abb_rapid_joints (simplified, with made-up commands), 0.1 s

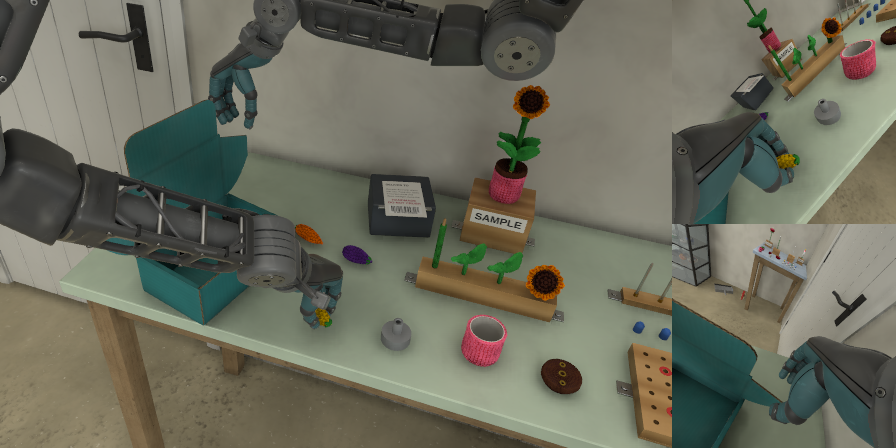R joints 20 5 -54 87 13 -66 24, 430 95 998, -17 0 -99, 83 54 -14, 39, tips 15 20 124, 21 74 126, 4 74 125, -12 75 122. L joints -3 41 -84 97 -37 -28 57, 96 70 818, 0 1 -100, -54 84 1, 7, tips 16 -37 123, 20 -57 124, 4 -59 124, -13 -56 121. Torso joints 629. Base. Camera -440 314 1452, 71 -35 -61, -40 -91 5
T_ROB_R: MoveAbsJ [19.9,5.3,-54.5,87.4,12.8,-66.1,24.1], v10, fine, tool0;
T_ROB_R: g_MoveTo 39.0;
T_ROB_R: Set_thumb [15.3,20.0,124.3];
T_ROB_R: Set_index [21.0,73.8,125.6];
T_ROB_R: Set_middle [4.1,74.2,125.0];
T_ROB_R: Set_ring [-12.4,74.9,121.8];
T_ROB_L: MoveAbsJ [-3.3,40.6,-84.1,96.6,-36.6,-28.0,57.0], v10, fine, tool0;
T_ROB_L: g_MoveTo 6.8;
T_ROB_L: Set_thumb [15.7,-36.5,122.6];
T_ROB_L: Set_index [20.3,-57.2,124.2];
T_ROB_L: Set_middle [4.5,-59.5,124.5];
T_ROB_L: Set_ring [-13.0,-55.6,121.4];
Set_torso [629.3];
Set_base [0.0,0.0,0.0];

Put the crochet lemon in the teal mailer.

T_ROB_R: g_MoveTo 39.4;
T_ROB_R: Set_thumb [15.5,19.6,124.4];
T_ROB_R: Set_index [20.9,74.0,125.7];
T_ROB_R: Set_middle [4.1,73.5,124.7];
T_ROB_R: Set_ring [-12.4,75.0,121.7];
T_ROB_L: MoveAbsJ [-1.9,45.1,-86.0,106.5,-31.9,-33.2,52.9], v400, fine, tool0;
T_ROB_L: g_MoveTo 0.0;
T_ROB_L: Set_thumb [16.3,-41.5,121.1];
T_ROB_L: Set_index [20.5,-53.5,123.3];
T_ROB_L: Set_middle [4.1,-58.4,124.1];
T_ROB_L: Set_ring [-13.0,-55.7,121.3];
Set_base [-0.1,-0.1,0.0];
